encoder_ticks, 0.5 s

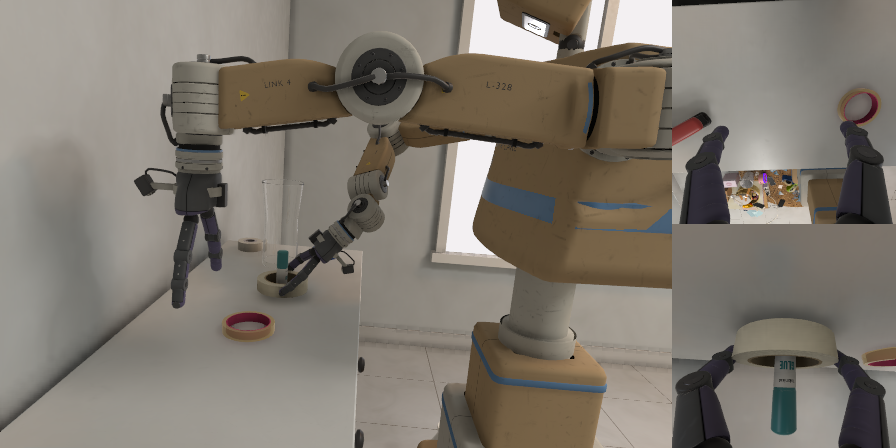R joints 82 35 -124 108 -13 -55 32, 490 -192 28, 72 13 -68, -18 98 0, 102, tips 0 -58 146, 0 60 147. L joints 88 -2 -1 2 -64 -89 156, 547 195 160, 0 0 -100, 0 -100 0, 126, tips 0 75 146, 0 -74 147. Torso joints 496. Camera 332 808 384, 5 -98 -21, -100 -7 6
2976,2446,642,3282,1897,1422,2417,102,0,-58,146,0,60,147,3052,2022,2032,2076,1318,1040,3828,126,0,75,146,0,-74,147,496

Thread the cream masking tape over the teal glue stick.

2962,2439,632,3263,1927,1428,2402,107,0,-62,146,0,63,147,3052,2022,2032,2076,1320,1040,3827,126,0,75,146,0,-74,147,496
